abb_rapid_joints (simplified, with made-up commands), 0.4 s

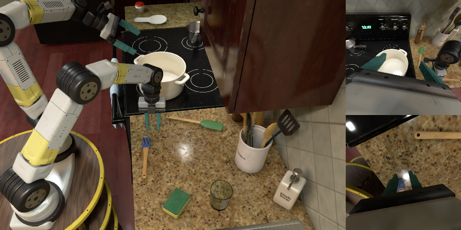R joints -48 45 -4 85 -11 65 145, 498 214 47, -1 -17 -98, 100 -6 0, 35. L joints 41 -16 -15 118 48 49 84, 434 451 332, 80 0 -60, -12 -98 -16, 110. Camera 542 -727 1091, 3 69 -72, 100 -5 0
T_ROB_R: MoveAbsJ [-48.0,45.2,-3.7,84.5,-11.4,64.8,144.6], v10, fine, tool0;
T_ROB_R: g_MoveTo 35.5;
T_ROB_L: MoveAbsJ [40.5,-16.3,-14.5,117.8,47.7,48.6,84.5], v10, fine, tool0;
T_ROB_L: g_MoveTo 110.0;

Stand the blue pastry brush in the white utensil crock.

T_ROB_R: MoveAbsJ [-47.1,38.4,-3.0,95.8,-13.0,60.5,145.4], v150, fine, tool0;
T_ROB_R: g_MoveTo 61.7;
T_ROB_L: MoveAbsJ [40.5,-16.2,-14.6,117.8,47.8,48.6,84.5], v10, fine, tool0;
